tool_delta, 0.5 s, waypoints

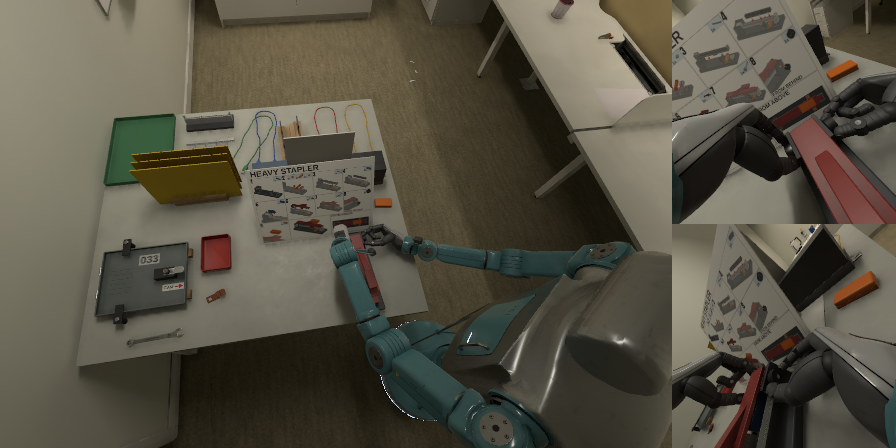R 158 1062 438, -96 0 -27, -26 26 93, 13, tips 17 27 124, 15 65 125, 7 45 69. L 80 1055 417, 16 99 4, 27 0 -96, 8, tips 17 -31 124, 17 -63 125, 7 -45 63. Base. Camera 1966, 4 91 42, 100 -5 0

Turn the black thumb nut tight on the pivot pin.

R500500500500500500492t483507500i516494500m500500500 L501499500500500500492t503476491i503524491m500500500 B500500500
